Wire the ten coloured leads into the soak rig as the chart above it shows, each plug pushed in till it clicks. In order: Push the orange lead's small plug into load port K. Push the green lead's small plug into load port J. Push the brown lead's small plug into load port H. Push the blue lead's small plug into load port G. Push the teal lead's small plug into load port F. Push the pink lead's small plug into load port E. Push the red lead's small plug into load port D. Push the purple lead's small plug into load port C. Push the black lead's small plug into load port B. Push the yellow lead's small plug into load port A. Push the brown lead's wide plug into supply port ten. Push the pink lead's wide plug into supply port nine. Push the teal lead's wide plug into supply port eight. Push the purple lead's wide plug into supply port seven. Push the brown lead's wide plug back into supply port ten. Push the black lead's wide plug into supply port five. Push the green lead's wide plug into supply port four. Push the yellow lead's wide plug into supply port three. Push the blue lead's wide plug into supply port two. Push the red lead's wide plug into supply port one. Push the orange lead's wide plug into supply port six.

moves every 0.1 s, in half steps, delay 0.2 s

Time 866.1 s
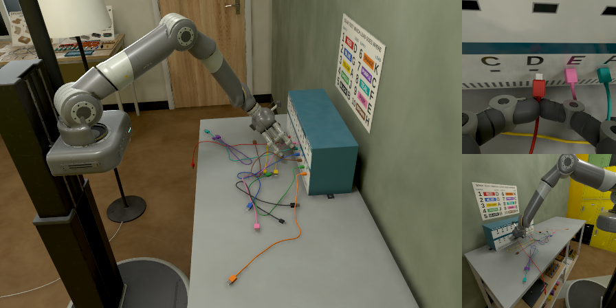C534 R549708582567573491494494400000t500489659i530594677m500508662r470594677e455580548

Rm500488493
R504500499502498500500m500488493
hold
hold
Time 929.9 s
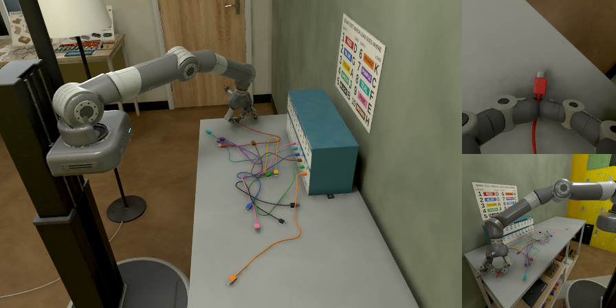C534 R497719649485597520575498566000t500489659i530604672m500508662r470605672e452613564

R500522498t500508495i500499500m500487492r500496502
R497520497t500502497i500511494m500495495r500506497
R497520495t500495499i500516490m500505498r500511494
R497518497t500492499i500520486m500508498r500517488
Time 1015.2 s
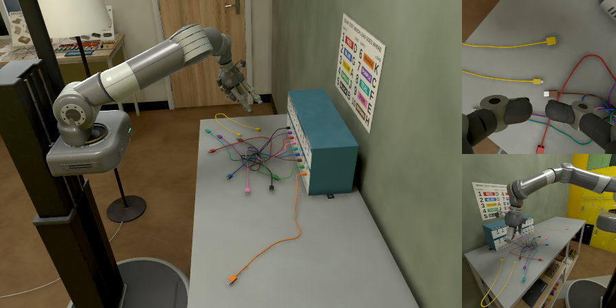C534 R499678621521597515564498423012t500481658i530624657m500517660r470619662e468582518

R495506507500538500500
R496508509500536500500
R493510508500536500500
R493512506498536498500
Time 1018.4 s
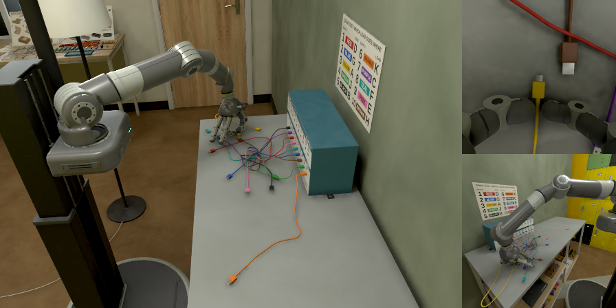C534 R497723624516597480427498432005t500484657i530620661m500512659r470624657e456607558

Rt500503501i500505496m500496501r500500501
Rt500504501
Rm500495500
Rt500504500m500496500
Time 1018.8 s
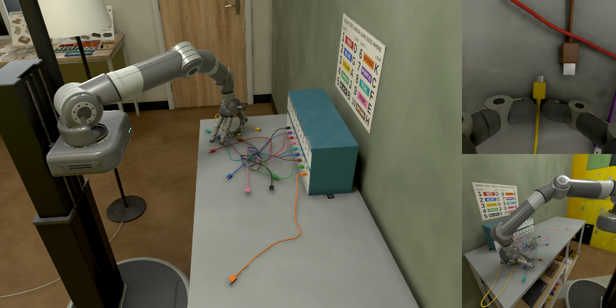C534 R497723624516597480427498432003t500486657i530620661m500512660r470625656e456607558

Rt500499500m500499499
Rt500504497i500499500m500490495r500498502
Rt500510494i500496503m500482489r500494505
Rt500514491i500493506m500477484r500490508
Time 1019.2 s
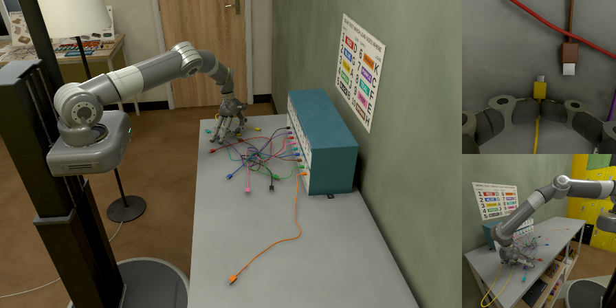C534 R497723624516597480427498432000t500488657i530623659m500509660r470625657e456607558

R500502500i500494505m500477484r500491507
R500496500i500495504m500476483
R502488500i500495503
R502480500t500515490i500496503r500492506
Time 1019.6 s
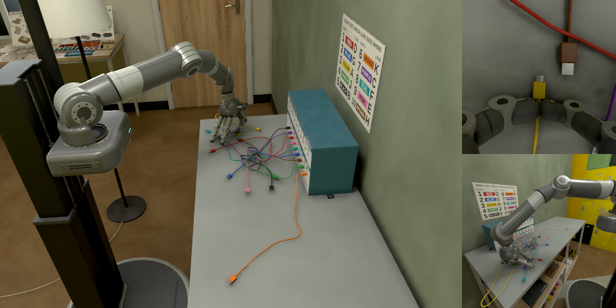C534 R496723624515597479427497432000t500488658i530614666m500509660r470622659e456607558

R500478500t500514491i500496502m500478484r500492506
R498484500t500511494i500494504m500483489r500492505
Rt500507496i500495503m500488493r500492505
Ri500495503r500492505
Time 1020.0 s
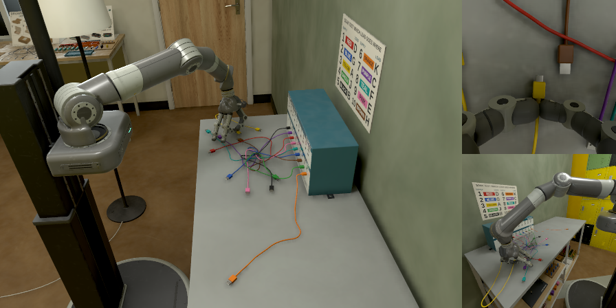C534 R497719624516597480427498432000t500488658i530608670m500509661r470613666e456604557

Ri500498501r500492505
R500496500r500492505
R502476500498498498500i500499500r500492504
R504454499497494497500
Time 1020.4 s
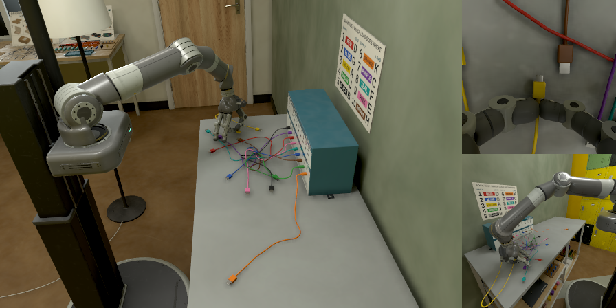C534 R497719624516597480427498432000t500488658i530603673m500509661r470603672e456604557

R509436496495488495500i500498501
R519428492490484494500i500496502r500497501
R532436489488478490500
R540454487487472488500t500509495m500485491
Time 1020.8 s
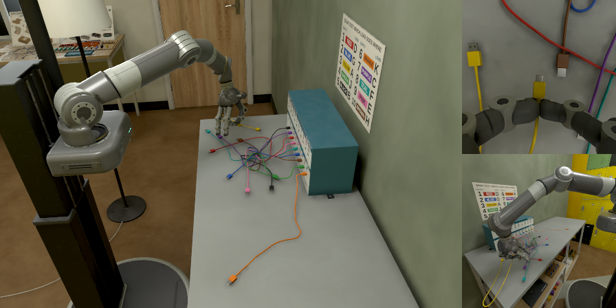C534 R498708624521595478432498427000t500488658i530601674m500509661r470596676e456597556

R544468484487470486500t500510494i500498501m500483489
R544478484486470485500t500512492m500481487
R540488485488470484500t500513491m500478485
R538494486490470484500t500515490m500476483
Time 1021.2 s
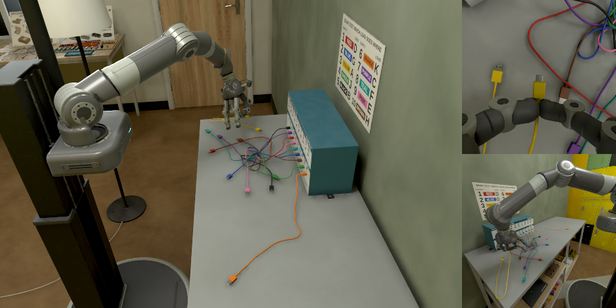C534 R506698621532591475446496416000t500488658i530598675m500508661r470594676e454591555

R542492485492470481500i500499500m500475482e508486482
R546490484492470481500
R548488484494470483500i500499500
R553490482494472483500t500516489i500498500
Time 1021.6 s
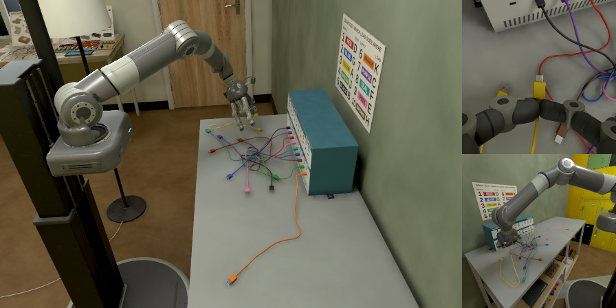C534 R517696618551583478469494405000t500489658i530596676m500508661r470594676e455588552

R565506486497476484500
R572528493497482488500
R567540498499488494500
R554540503501492496500
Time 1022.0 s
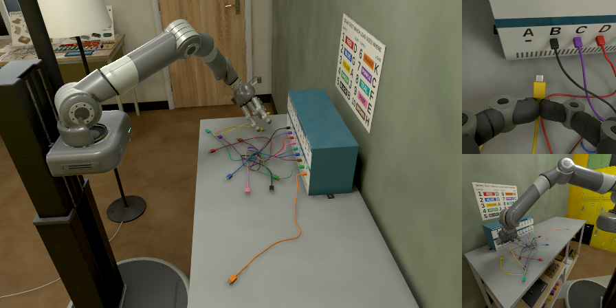C534 R531696615564576486488492401000t500489658i530594676m500508661r470594676e458587548

R541534501
R531528501502498498500
R516516501
R504506501
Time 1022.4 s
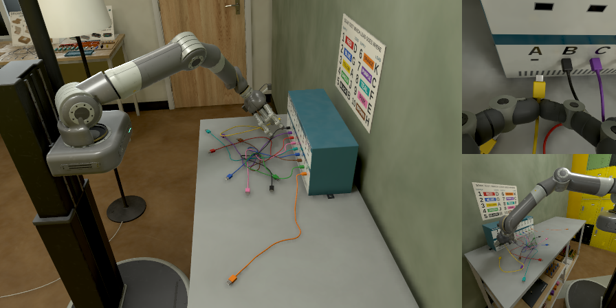C534 R542704615566574489492492401000t500489658i530594676m500508661r470594676e461597548

R500498500t500515490i500500501m500477483
Rt500511493i500498501m500482488r500498501
Rt500508495i500497502m500487492r500497501
Ri500498501r500498501
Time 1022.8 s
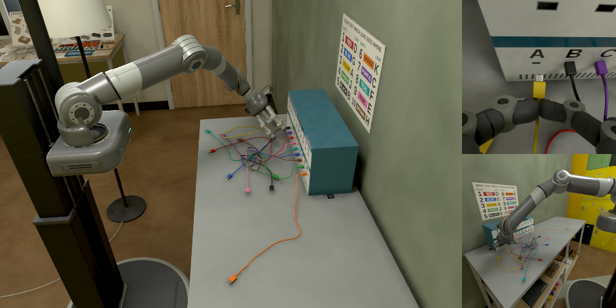C534 R544705615567574489493492401000t500489658i530595676m500508661r470594676e461599549

Ri500501500r500500501
Rr500501500
hold
hold
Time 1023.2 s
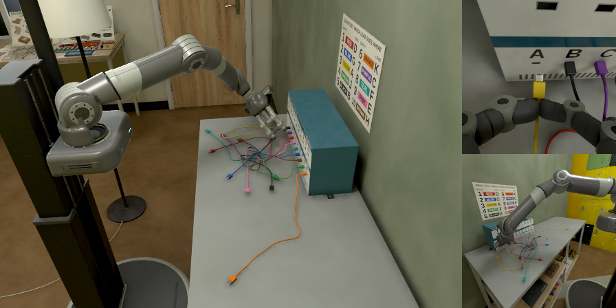C534 R544705615567574489493492401000t500489659i530593677m500508661r470594677e461599549

hold
hold
hold
hold
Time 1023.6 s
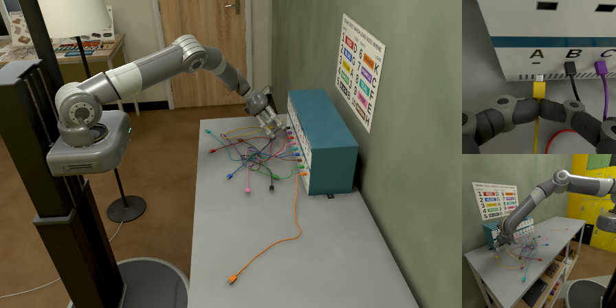C534 R544705615567574489493492401000t500488659i530594677m500508661r470594677e461599549

hold
hold
hold
hold
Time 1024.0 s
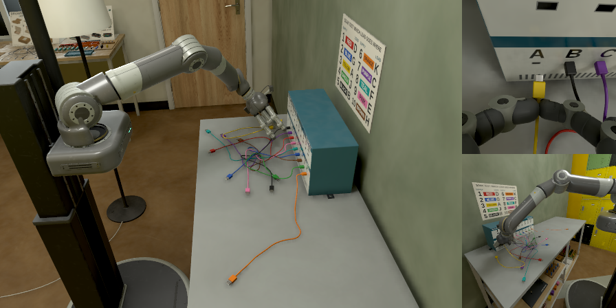C534 R544705615567574489493492401000t500488659i530594677m500508661r470594677e461599549

hold
hold
hold
hold
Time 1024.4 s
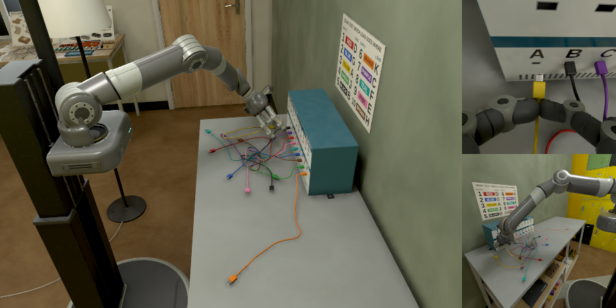C534 R544705615567574489493492401000t500488659i530594677m500508661r470594677e461599549

hold
hold
hold
R506502499
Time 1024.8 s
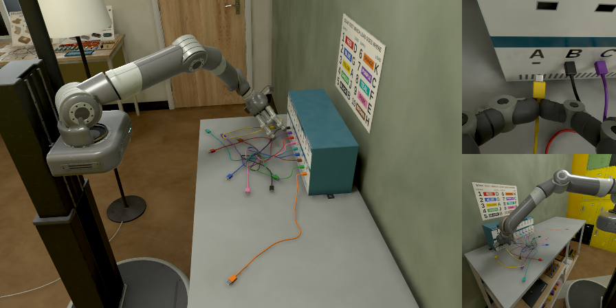C534 R544705615567574489493492401000t500488659i530594677m500508661r470594677e461599549

R512504497t500506496m500489494r500501500
R514508497t500505497m500491495
R514508497t500504498i500501499m500493496r500501499
R514506499i500504498m500494497r500503498
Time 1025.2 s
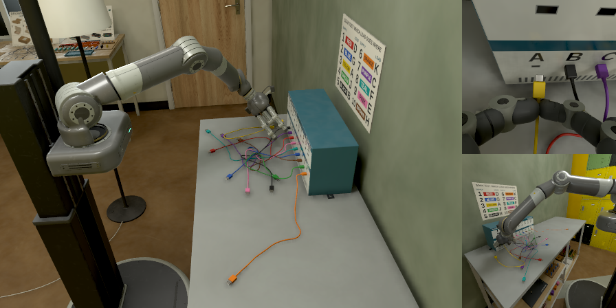C534 R545706615567574489493492401000t500488659i530594677m500508661r470595677e461600549

R512504499t500503498i500508496m500495497r500507496
R510504498i500510495r500509496
Ri500508496r500508496
R502502500i500506497r500505497
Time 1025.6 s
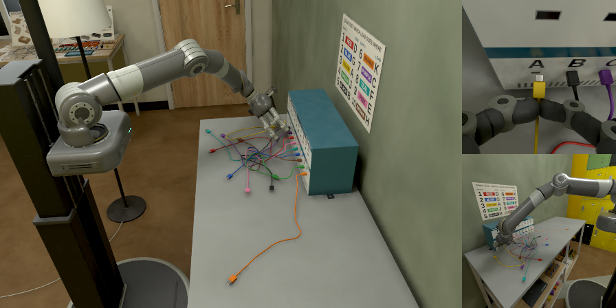C534 R548707615567574489492492401000t500488659i530599674m500508661r470600674e462603549

Ri500505497r500504497
R500500500r500504498
Ri500503498r500503498
Rr500502499
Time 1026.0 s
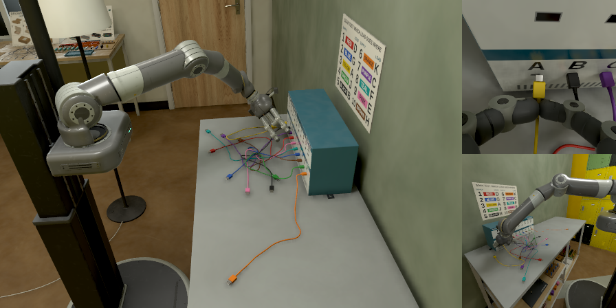C534 R549708614567574489493492401000t500488659i530607670m500508661r470607670e462604549

hold
hold
hold
hold
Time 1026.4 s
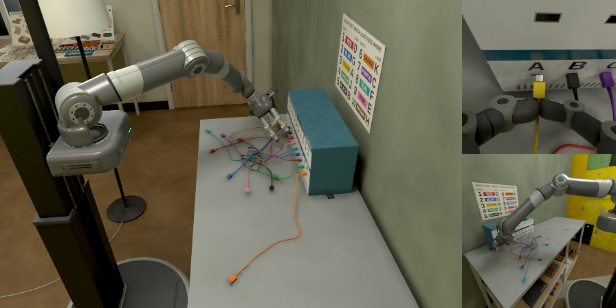C534 R549708614567574490493492401000t500488659i530609669m500508661r470610668e462604549

hold
hold
hold
hold
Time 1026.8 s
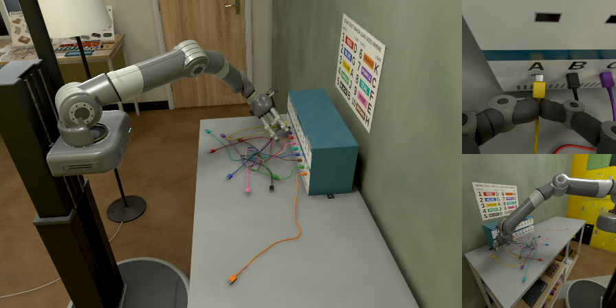C534 R549708614567574490493492401000t500488659i530609669m500508661r470610668e462604549

R502506502
R503512503
R503512503
R505508503
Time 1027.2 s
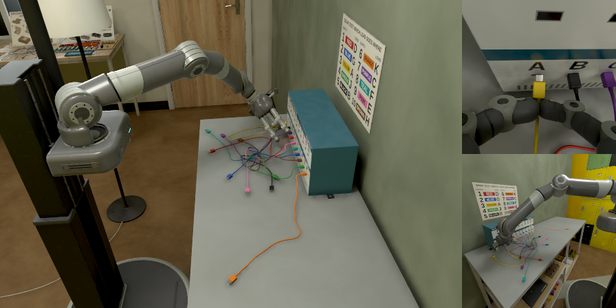C534 R549709615567574489493492401000t500488659i530609669m500508661r470610668e462604549

R505508503
R505506503
hold
R502498500
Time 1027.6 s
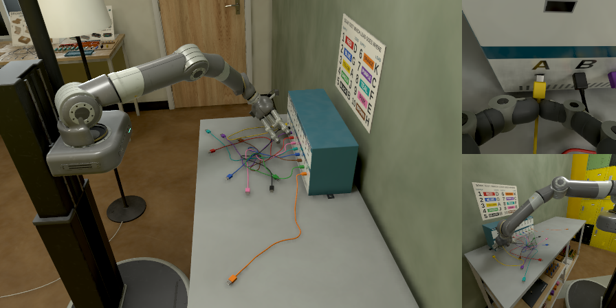C534 R550711615567574489493492401000t500488659i530609669m500508661r470610668e462607550

R504496499i500501499
R504496499502500498500
R503496497502498489500
R501496496502494479500
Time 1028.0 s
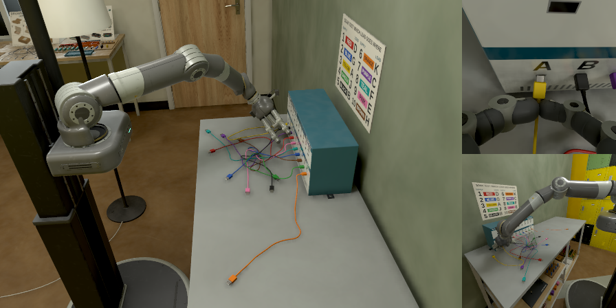C534 R550711616567574489493493401000t500488659i530609668m500508661r470610668e462608550

R499494496501494475500
R501494496500494473500
R503492495500494473500e493500514
R503492495501496475500
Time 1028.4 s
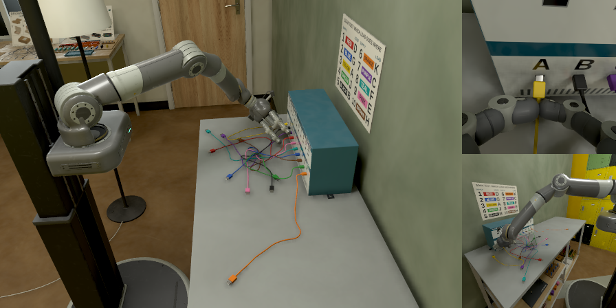C534 R550710615577563493495494400000t500488658i530610668m500508661r470610668e460605552

R505490495501496475500
R507490496500494473500
R507488496500494473500
R509488496501494475500
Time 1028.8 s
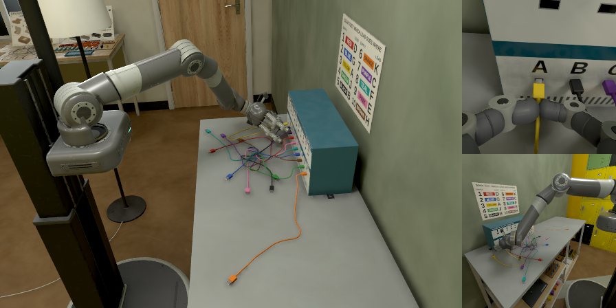C534 R550708615588547497498496400000t500488658i530610668m500509661r470610668e458605555

R507492496501496484500
hold
hold
hold
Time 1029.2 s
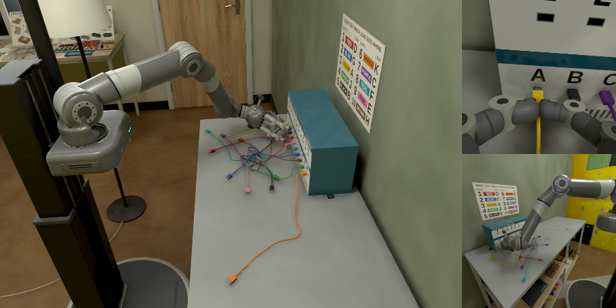C534 R550706615594534500502496400000t500488658i530610668m500509661r470610668e456607558

R508500498
R512500497
R514498497
R516498497
R518498496
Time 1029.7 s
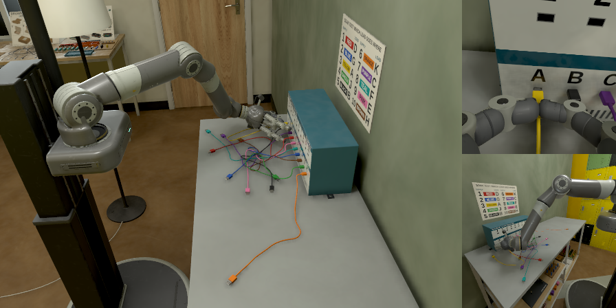C534 R550706615594534500502496400000t500488658i530610668m500509661r470610668e456607558

R518500496
R520500496
R522500495
hold
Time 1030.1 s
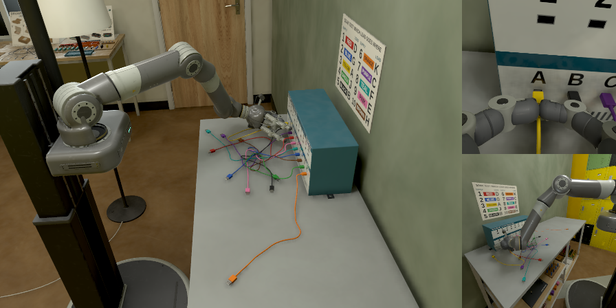C534 R551706615594534500502496400000t500488658i530610668m500509660r470610668e456608558

hold
hold
R511500496
R507500496i500501500
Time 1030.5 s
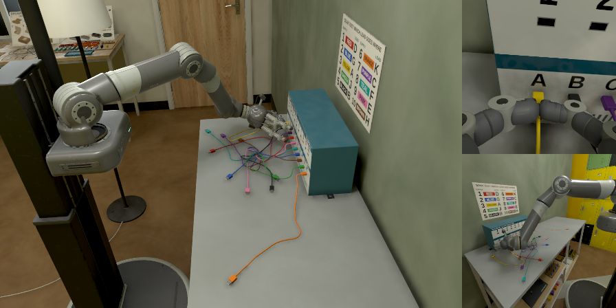C534 R552706615594534500502496400000t500488657i530610668m500509660r470610668e457608558

R503500497t500501500i500504497m500498499r500504497
R500500498t500496500i500510493m500504500r500510493
R498500498t500493500i500513490m500508500r500513490
R491502498500500502500t500493500m500508500r500510492
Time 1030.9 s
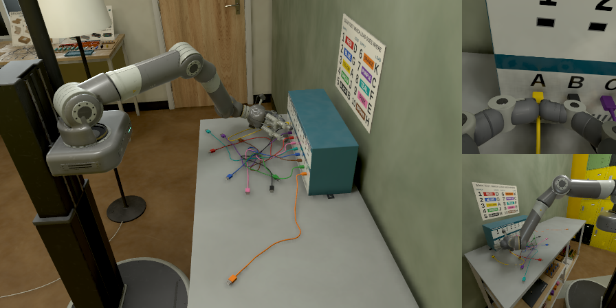C534 R552706615594534500502496400000t500488658i530611667m500509660r470610668e457607558

R477500499501502512500m500506500
R465498497499502523500i500502498m500505500r500503497
R458494497499502533500m500504501
R456490495501502541500m500501500
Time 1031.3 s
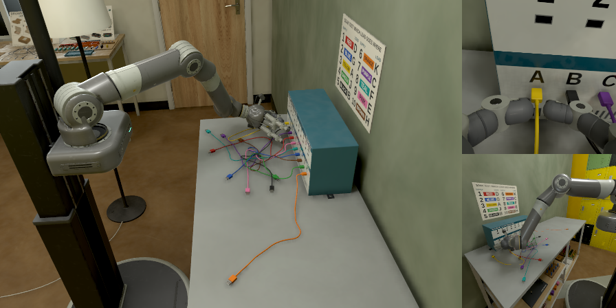C534 R550706615593537500501496400010t500482658i530624658m500515660r470623658e457605557

R463482498501502545500m500499500r500503497
R469470499503504544500
R475446497513506540500
R478426494522508534500e515434425
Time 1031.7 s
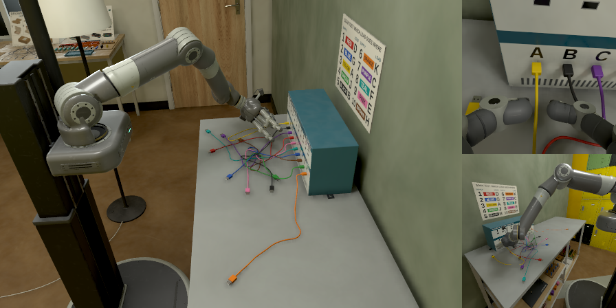C534 R540704614579561499501497400014t500481658i530625657m500518660r470622660e458592550

R483430487530512524500
R490446482536516517500
R494462481539518508500
R497470476540518504500
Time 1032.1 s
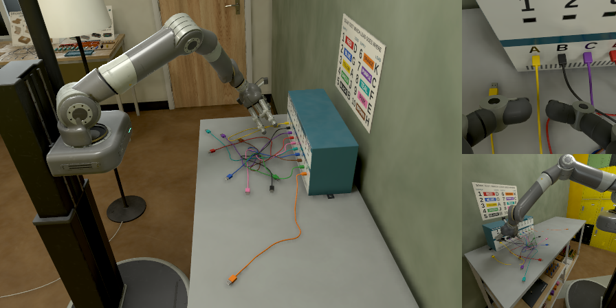C534 R535691613562578505494512401013t500480658i530625657m500517660r470622659e460578536

R496474474541518499500
R496478472540518497500e500472451
R494484473538518494500e509488445
R496486474537518492500
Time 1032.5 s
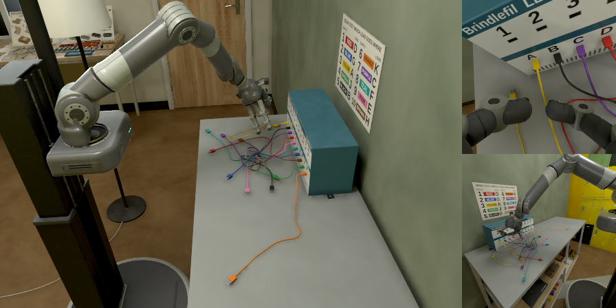C534 R534684608562576521480541411013t500480658i530625657m500517660r470622659e459568525

R496488474539520490500
R495488475536520488500
R494486473536522486500
R495488468534526485500
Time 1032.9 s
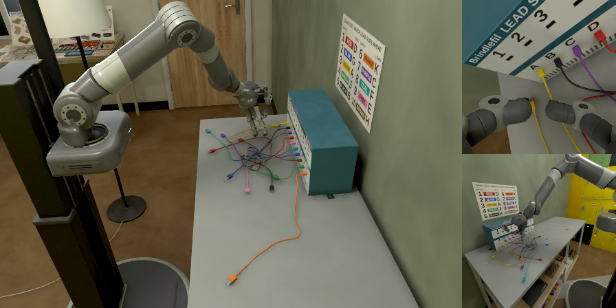C534 R533681603568566530472562427013t500480658i530625657m500517660r470622659e462567513

R494490464530530485500
R494494462526532486500
R494498460518536488500
R495502456510542492500e513530522
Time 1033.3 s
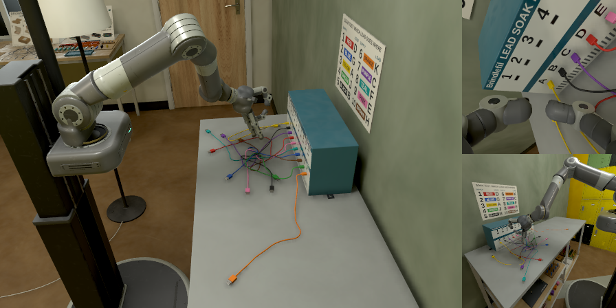C534 R531677596581549531467583455013t500480658i530625657m500517660r470622659e466573505

R494506454504544499500
R494512454498544509500
R495514458494540518500
R496516464491536526500
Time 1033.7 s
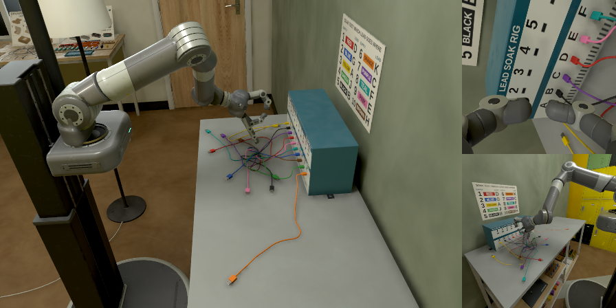C534 R530677586590543511461589474013t500480658i530625657m500517660r470622659e469579507

R497518468491532533500
R498520472493528536500e502504498
R499520476494524538500e506510490
R501520475496522540500e508514490
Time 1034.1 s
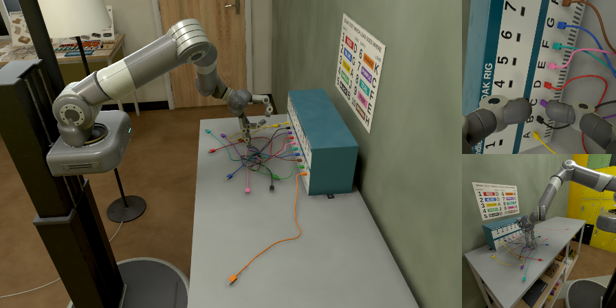C534 R529681577580558486441579483013t500480658i530625657m500517660r470622659e468577511

R501520477499520541500e511520485
R500522482501518541500e513528485
R502524481503516540500
R504526481503516540500
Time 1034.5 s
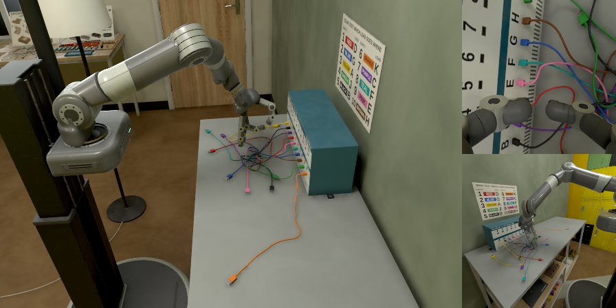C534 R529685572557578473418557493013t500480658i530625657m500517660r470622659e469581508

R504530481505518540500
R502536483506518540500
R503544485508518539500e516562497
R503550487510518535500e516572501
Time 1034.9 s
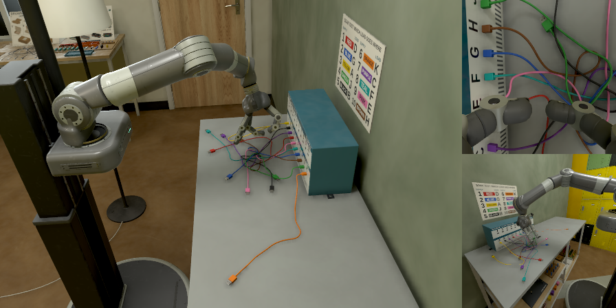C534 R528692567526591469405529506013t500480658i530625657m500517660r470622659e473589506

R504550489508514527500
R503542493506508519500
R500522498502504510500
R500506500500502502500
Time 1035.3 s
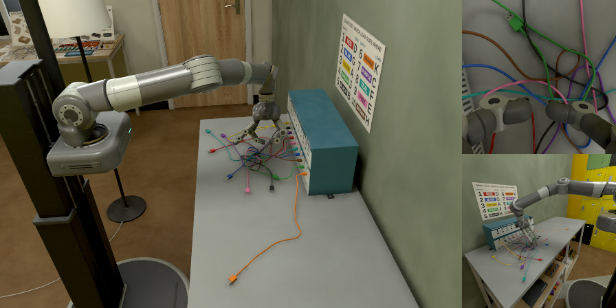C534 R528702564497596474402502519013t500480658i530625657m500517660r470622659e476603507

hold
hold
R494514491500494500500
R490528482500488500500
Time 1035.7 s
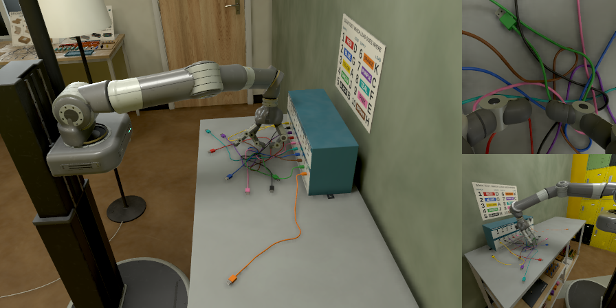C534 R528705564492597475402498521013t500480658i530625657m500517660r470622659e476606508

R487532476500484500500
R487532476500484500500
R487532478500486500500
R489532480500486500500e500512471
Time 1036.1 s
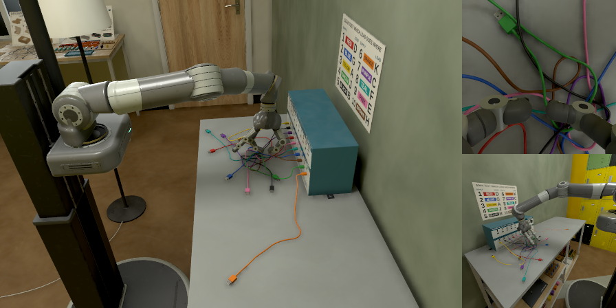C534 R526710561494596474401498513013t500480658i530625657m500517660r470622659e477607504

R493528485t500501500e502518483
R497522497
R500516500
R500512500
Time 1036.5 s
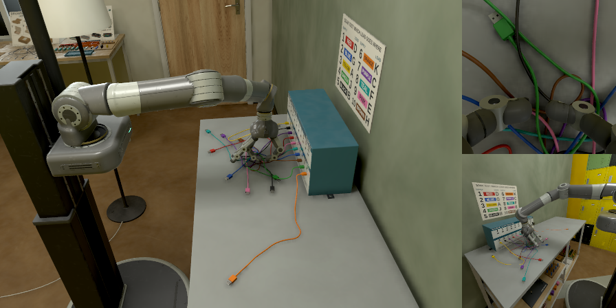C534 R524717557497596474400498504013t500481658i530625657m500517660r470622659e477610499

hold
hold
Rt500504500m500496500r500502498
Rm500495500
